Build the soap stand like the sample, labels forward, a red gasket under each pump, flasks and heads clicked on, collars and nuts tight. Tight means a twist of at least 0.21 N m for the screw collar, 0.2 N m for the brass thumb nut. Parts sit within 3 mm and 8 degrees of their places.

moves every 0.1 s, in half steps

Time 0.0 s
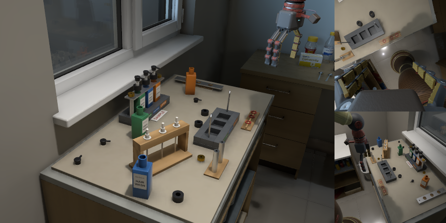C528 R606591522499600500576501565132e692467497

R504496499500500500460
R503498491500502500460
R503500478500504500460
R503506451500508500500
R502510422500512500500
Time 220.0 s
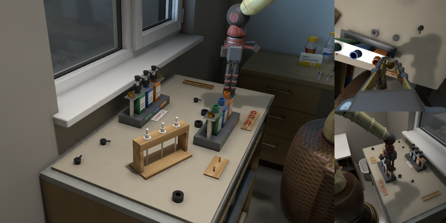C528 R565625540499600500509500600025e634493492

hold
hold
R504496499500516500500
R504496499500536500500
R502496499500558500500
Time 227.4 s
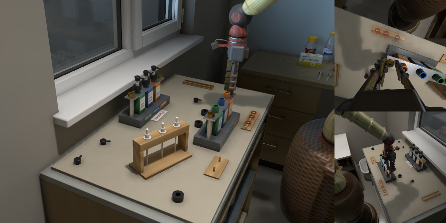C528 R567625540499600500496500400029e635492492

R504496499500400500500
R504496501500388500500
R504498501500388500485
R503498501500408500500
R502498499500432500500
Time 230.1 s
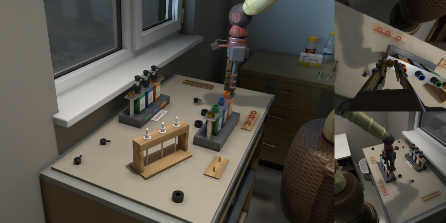C528 R567625540499600501498501400023e635492491

hold
R502498499
hold
hold
hold
R504482501
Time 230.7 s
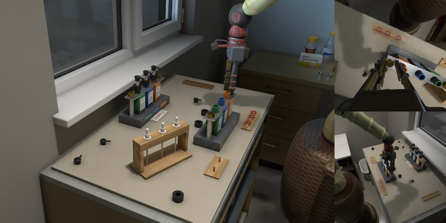C528 R567625540499600501497501400029e635492491

R504468501500498500511
R514464504500488500500
R526474508498476501500
R545498515498456501500
R562522522500436500500
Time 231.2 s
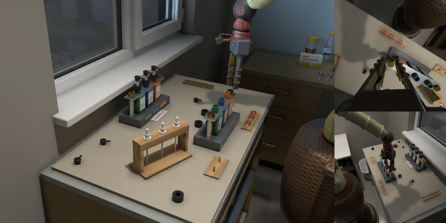C528 R572620542499600500514500401034e640491489

R583542528500418500500
R592550531500406500500
R594554530500404500500
R585554529502410499500
R564560521502434499500
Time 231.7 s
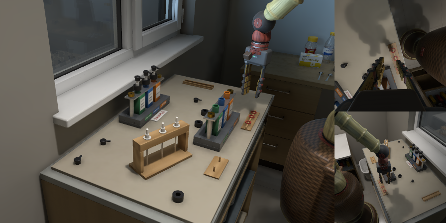C528 R593633549498600500579501439040e643492492

R540566512501460497500
R518556505501482497500
R507538502
R502518499
R503508497
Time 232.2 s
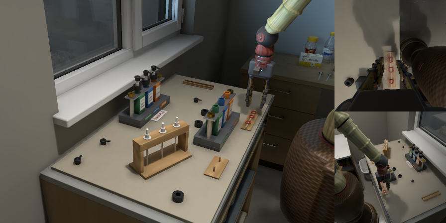C528 R598646551500600500589500455040e639496499

R504504499
hold
hold
R500498500
hold
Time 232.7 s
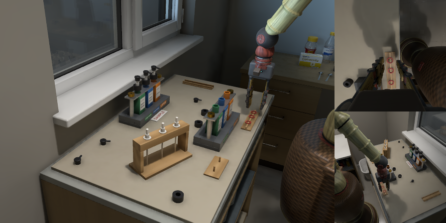C528 R598647551500600500589500455040e638496500

hold
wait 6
R504504499
R504514499500498500500
R502524499
R501526502
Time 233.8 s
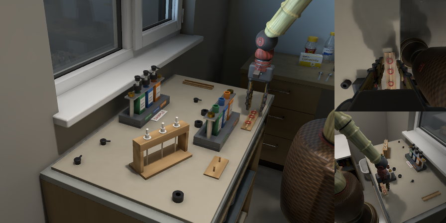C528 R598650551500600500589500455040e637497502

R503520501
R504510499
R504502499501500502500
hold
R502496499
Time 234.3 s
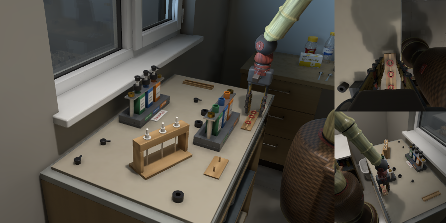C528 R598653551499600500589501455040e635498504

R502496499500500500481
hold
R502498499
hold
hold
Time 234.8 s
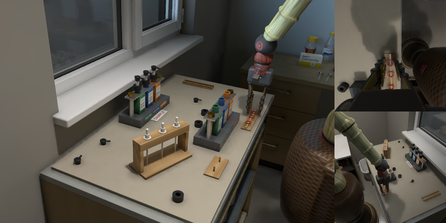C528 R598653551499600500589501455023e635498504

hold
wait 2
R502484499
R502466499
R499438498500496500500
R496418495500492500500
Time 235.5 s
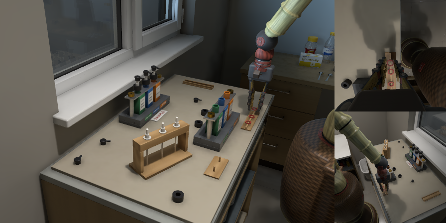C528 R598647551499600500590501456023e638496500

R487404492500484500500
R476402485500474500500
R458404474500454500500
R440408465498436501500
R422416454498420501500
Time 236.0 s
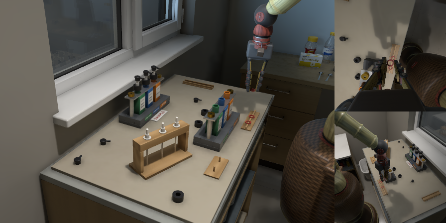C528 R589623545499600501599501486023e647490486

R412424449500410500500
R409434446500408500500
R416438448497412499500
R429448458498426501500
R445462467498442501500
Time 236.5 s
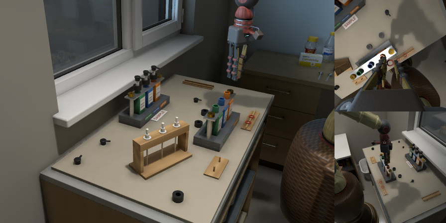C528 R568607533500600501582500557023e646488483

R468492479498462501500
R484518489498478501500
R494526496
R499516498
R504504499501500502500
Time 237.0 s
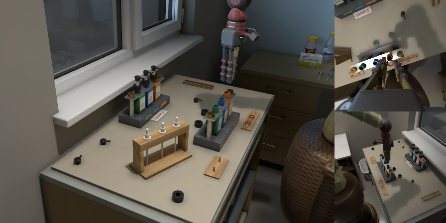C528 R562609530500600500570500572023e642489485

R504500499
hold
R502498499
hold
hold
